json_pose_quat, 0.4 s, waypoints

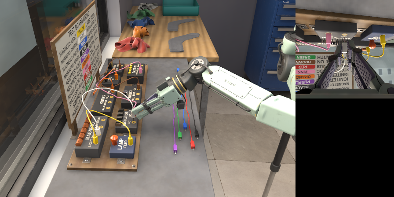R 768 108 87, 82 14 -55, -16 99 1, 11. Base. Camera 697 854 594, 5 -85 -52, -100 -4 -2
{"arm": {"position": [0.768, 0.108, 0.087], "rotation": [0.472, -0.067, 0.878, 0.044], "gripper": 0.011}, "base": [0.000, 0.000, 0.000]}

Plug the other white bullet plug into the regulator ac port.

{"arm": {"position": [0.768, 0.109, 0.084], "rotation": [0.471, -0.066, 0.878, 0.047], "gripper": 0.000}}
